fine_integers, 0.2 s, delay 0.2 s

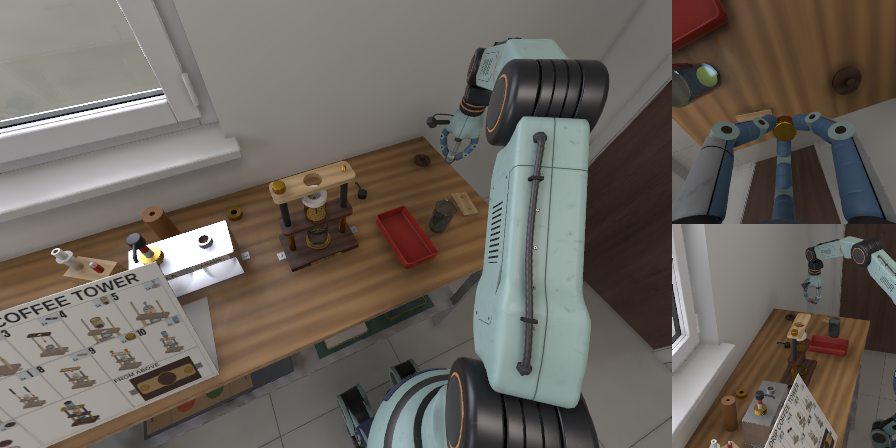R 503 -385 145, 1 -1 -100, 61 -79 1, 21, tips 0 -18 146, 17 10 146, -16 9 146. Base. Camera 40 181 713, 53 -23 -81, -40 -92 0
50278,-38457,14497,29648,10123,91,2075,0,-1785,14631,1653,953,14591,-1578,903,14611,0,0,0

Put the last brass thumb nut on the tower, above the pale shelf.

49661,-28329,22477,26007,17546,-18,599,0,-967,14277,634,396,14130,-589,386,14114,0,4,0
